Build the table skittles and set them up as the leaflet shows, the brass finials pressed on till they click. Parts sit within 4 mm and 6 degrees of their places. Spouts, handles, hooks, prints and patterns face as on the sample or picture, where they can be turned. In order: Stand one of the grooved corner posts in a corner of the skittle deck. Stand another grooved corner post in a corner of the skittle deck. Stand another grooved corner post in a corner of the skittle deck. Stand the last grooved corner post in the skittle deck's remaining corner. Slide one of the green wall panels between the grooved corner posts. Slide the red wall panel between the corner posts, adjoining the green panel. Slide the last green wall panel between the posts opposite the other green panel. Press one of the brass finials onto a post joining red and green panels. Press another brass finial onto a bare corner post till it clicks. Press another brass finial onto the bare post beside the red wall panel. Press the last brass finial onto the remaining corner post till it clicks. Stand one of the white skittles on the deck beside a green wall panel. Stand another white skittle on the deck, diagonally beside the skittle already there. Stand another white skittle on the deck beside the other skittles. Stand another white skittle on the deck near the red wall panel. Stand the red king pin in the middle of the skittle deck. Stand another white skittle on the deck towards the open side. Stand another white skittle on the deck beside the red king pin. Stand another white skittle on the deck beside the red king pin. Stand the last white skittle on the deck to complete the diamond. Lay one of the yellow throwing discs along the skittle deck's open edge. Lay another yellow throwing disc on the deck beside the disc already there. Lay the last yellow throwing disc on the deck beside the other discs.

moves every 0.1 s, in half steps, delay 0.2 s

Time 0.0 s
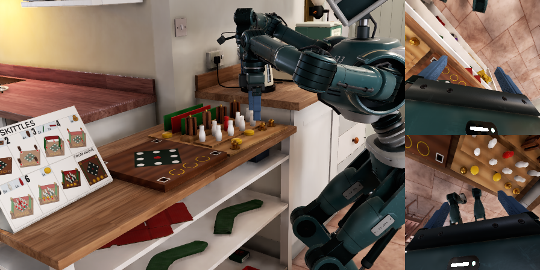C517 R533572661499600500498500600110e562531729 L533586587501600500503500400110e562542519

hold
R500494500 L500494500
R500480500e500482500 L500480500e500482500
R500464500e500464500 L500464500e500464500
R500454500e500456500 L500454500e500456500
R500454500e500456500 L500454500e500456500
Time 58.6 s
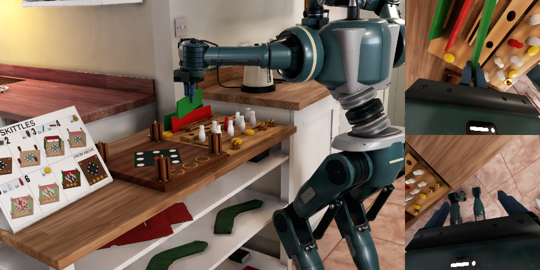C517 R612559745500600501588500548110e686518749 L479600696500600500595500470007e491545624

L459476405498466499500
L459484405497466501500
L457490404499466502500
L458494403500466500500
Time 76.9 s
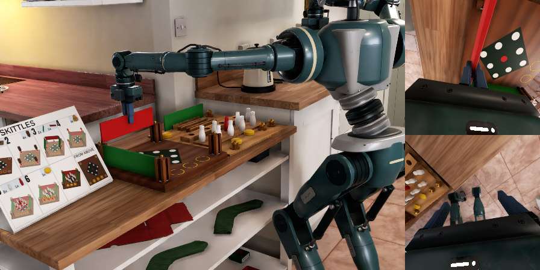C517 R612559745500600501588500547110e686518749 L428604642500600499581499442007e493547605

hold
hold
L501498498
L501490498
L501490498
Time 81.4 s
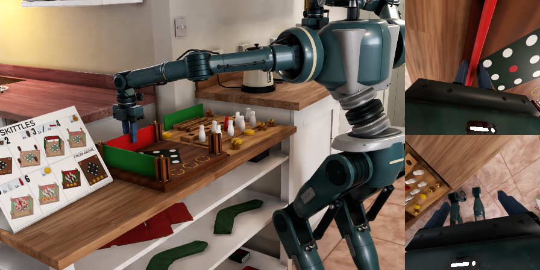C517 R612559745500600501588500547110e686518749 L428622642501600499581499442027e492551608

hold
L498494499
L498484499
L500468500
L502450501
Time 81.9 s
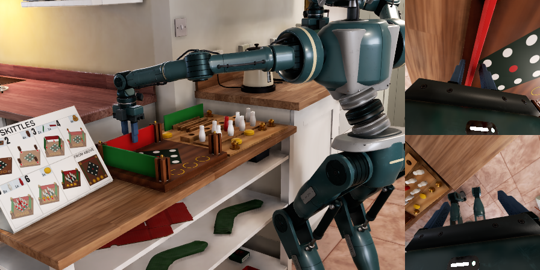C517 R612559745500600501588500547110e686518749 L428621642501600499581499442033e493550607

L504452505
L508468514
L515478534502502501500
L526476558503502499500
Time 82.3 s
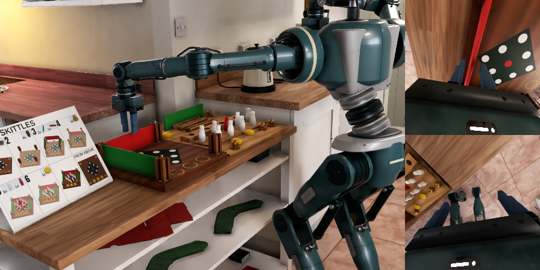C517 R612559745500600501588500547110e686518749 L429612642501600499581499442033e493549606

L536476577502502497500
L541480587502502497500
L542486593504502498500
L542490593504502498500
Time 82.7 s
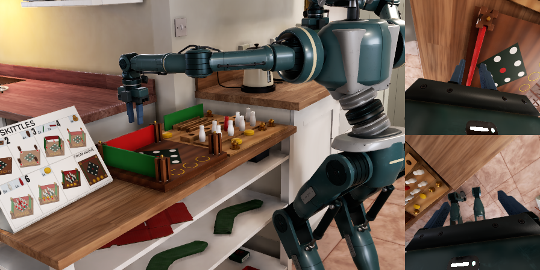C517 R612559744500600501588500547110e686518749 L434607654501600501581499441033e492548608

L543494591504500498500
L544496594504500498500
L544498594502502497500e498494557
L544500594502502497500e500492563
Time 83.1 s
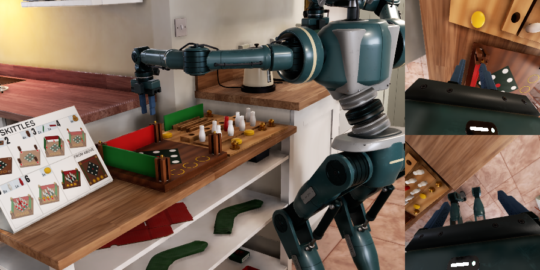C517 R612559745500600501588500548110e686518749 L443605675503600503580500440033e491547617

L542500593504502498500
L542500593504502498500
L542500593504502498500
L543500591504502498500
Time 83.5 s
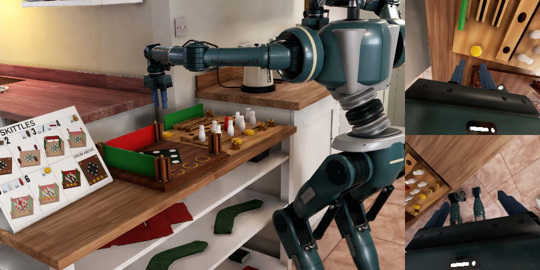C517 R612559745500600501588500547110e686518749 L452604696505600505579499439033e491546630

L543502591504500498500
L542504593504500498500
L542506590504502498500
L540510585504502498500
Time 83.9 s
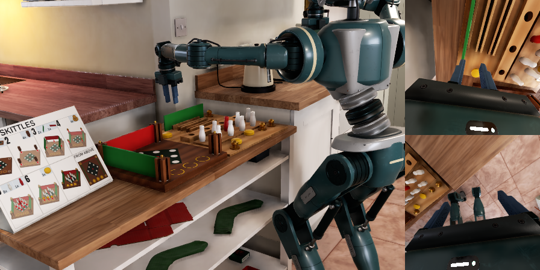C517 R612559745500600501588500547110e686518749 L463605719507599508579499438033e495547651

L532512568
L520512545
L509508524
L504504509
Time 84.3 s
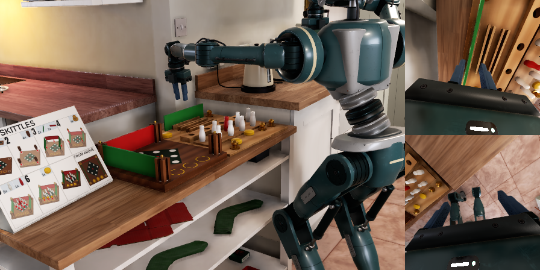C517 R612559745500600501588500547110e686518749 L470607734509599509578499437033e500549663

hold
hold
hold
L498500499
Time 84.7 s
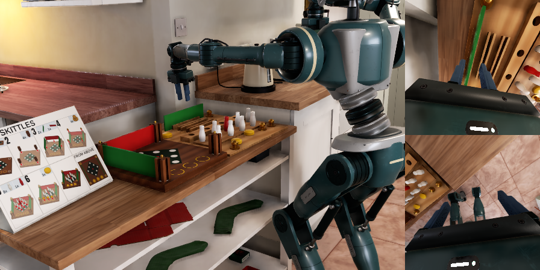C517 R612559745500600501588500548110e686518749 L471608738509599509578499437033e502549667

hold
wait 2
L500520500
L500540500
L499552502
